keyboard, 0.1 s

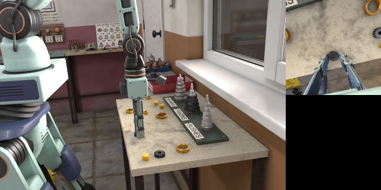R -36 383 833, 0 100 0, 16 0 -99, 34. Base. Camera 1206, -2 30 95, 100 6 0

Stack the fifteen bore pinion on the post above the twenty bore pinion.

> d4 r12 w3 x12
